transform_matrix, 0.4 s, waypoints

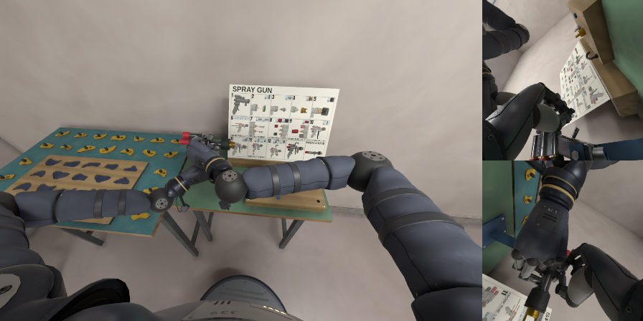R 507 168 1043, 98 3 -19, -3 100 4, 1, tips 17 34 106, 19 56 108, 7 45 62, -10 43 56, -22 42 51. L 526 166 964, 100 -4 1, 5 97 -23, 1, tips 19 -38 124, 22 -54 125, 8 -54 125, -10 -43 56, -22 -42 51. Base. Camera 130 11 1393, 67 8 -74, 12 -99 0
right matrix: -0.190 -0.028 0.981 0.507 0.030 0.999 0.035 0.168 -0.981 0.036 -0.189 1.043; gripper: 0.001; thumb: 0.017 0.034 0.106; index: 0.019 0.056 0.108; middle: 0.007 0.045 0.062; ring: -0.010 0.043 0.056; little: -0.022 0.042 0.051
left matrix: 0.000 0.046 0.999 0.526 -0.226 0.973 -0.044 0.166 -0.974 -0.226 0.010 0.964; gripper: 0.001; thumb: 0.019 -0.038 0.124; index: 0.022 -0.054 0.125; middle: 0.008 -0.054 0.125; ring: -0.010 -0.043 0.056; little: -0.022 -0.042 0.051
base: 0.000 0.000 0.000

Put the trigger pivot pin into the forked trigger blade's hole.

right matrix: -0.189 -0.027 0.982 0.507 0.030 0.999 0.033 0.167 -0.982 0.036 -0.188 1.044; gripper: 0.006; thumb: 0.017 0.030 0.107; index: 0.018 0.060 0.108; little: -0.021 0.041 0.051
left matrix: 0.006 0.045 0.999 0.526 -0.230 0.972 -0.043 0.166 -0.973 -0.229 0.016 0.969; gripper: 0.000; thumb: 0.018 -0.065 0.112; index: 0.021 -0.042 0.120; middle: 0.005 -0.042 0.119; little: -0.021 -0.041 0.051
